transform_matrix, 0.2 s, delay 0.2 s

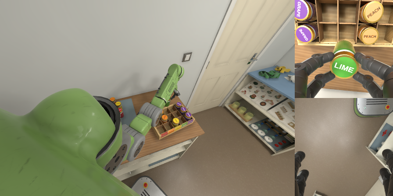R 379 -370 1065, 0 0 -100, 0 100 0, 126, tips 18 -74 147, 18 74 147, -18 74 147, -18 -74 147. L 623 317 1058, 3 9 -100, -92 38 1, 31, tips 19 24 146, 18 -23 146, -18 -22 146, -18 24 146. Base. Head 42 47. Camera 93 54 1669, 50 46 -73, 67 -74 0
right matrix: -1.000 0.000 -0.002 0.379 0.000 1.000 0.000 -0.370 0.002 0.000 -1.000 1.065; gripper: 0.126; thumb: 0.018 -0.074 0.147; index: 0.018 0.074 0.147; middle: -0.018 0.074 0.147; ring: -0.018 -0.074 0.147
left matrix: -0.379 -0.925 0.025 0.623 -0.921 0.380 0.086 0.317 -0.089 0.009 -0.996 1.058; gripper: 0.031; thumb: 0.019 0.024 0.146; index: 0.018 -0.023 0.146; middle: -0.018 -0.022 0.146; ring: -0.018 0.024 0.146
base: 0.000 0.000 0.000
head: 0.733 0.822

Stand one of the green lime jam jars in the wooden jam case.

right matrix: -1.000 0.000 -0.002 0.379 0.000 1.000 0.001 -0.371 0.002 0.001 -1.000 1.065
left matrix: -0.381 -0.924 0.035 0.658 -0.920 0.382 0.082 0.267 -0.089 -0.001 -0.996 1.058; gripper: 0.017; thumb: 0.019 0.007 0.140; index: 0.018 0.001 0.136; middle: -0.018 0.000 0.137; ring: -0.018 0.001 0.137
head: 0.730 0.821
